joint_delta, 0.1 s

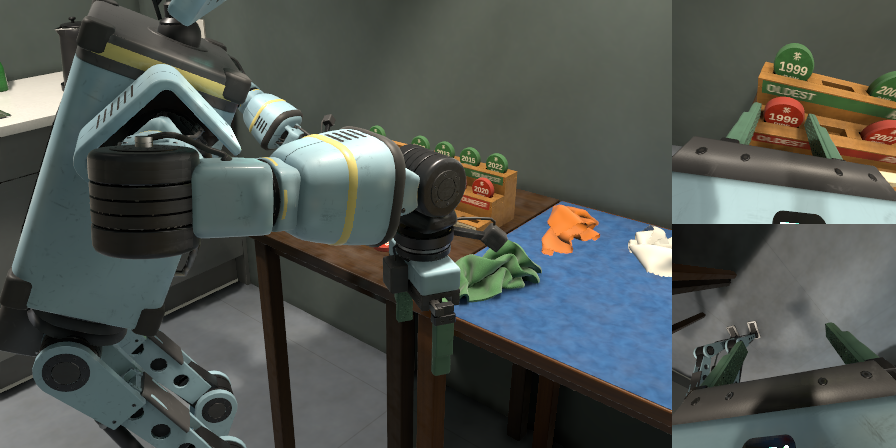R joints 62 105 -42 120 -81 80 -161, 336 -507 957, 0 0 -100, 0 -100 0, 110. L joints 99 67 -112 110 -11 -73 -62, 560 463 850, 82 47 -31, 49 -87 -1, 62. Torso joints 412. Base. Camera 63 -1168 1442, 22 88 -42, 96 -26 -4

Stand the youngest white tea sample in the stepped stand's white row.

L502504501510501495496506
